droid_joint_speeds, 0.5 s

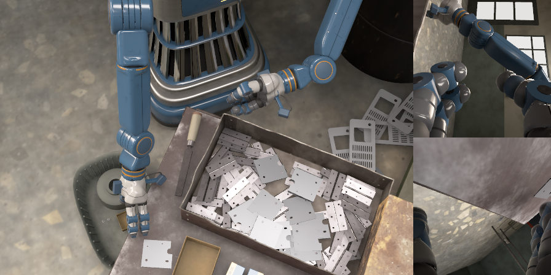R joints 15 88 -27 53 57 -6 -70, 651 -415 3, 53 -33 -78, 84 8 54, 115, tips 0 -72 116, 15 70 117, -15 71 117. L joints 32 93 46 70 17 50 58, 535 -77 197, -1 -100 -7, 6 -7 100, 30, tips 0 27 116, 15 -25 117, -15 -25 117. Torso joints 6. Camera 1094 -385 1409, -37 15 -92, 37 93 0

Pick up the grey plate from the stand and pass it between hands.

[-0.15, 0.52, -1.26, -0.61, 0.36, 0.62, 0.90, 0.00, 0.000, 0.000, 0.000, 0.000, 0.000, 0.000, 0.000, 0.000, 0.000, 0.00, 0.00, 0.00, 0.00, 0.00, 0.00, 0.00, 0.74, 0.000, 0.000, 0.000, 0.000, 0.000, 0.000, 0.000, 0.000, 0.000, 0.000]
